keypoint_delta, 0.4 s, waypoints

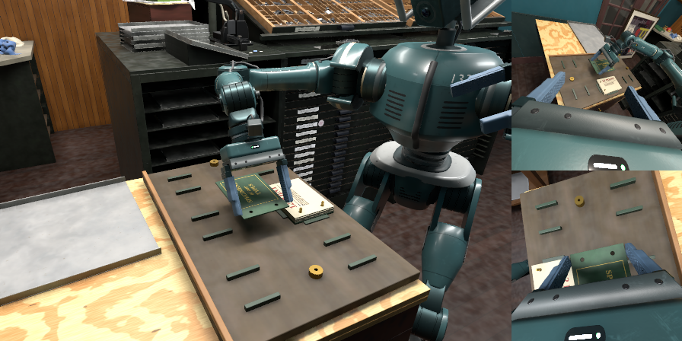R 21 378 586, 25 83 -50, -89 -1 -46, 99. L 320 154 508, -89 42 15, 10 -13 99, 110. Base. Camera 490, 1 47 89, 100 -2 0

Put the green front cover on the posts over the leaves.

R587504538490507510500508515 L500500500 B500500500
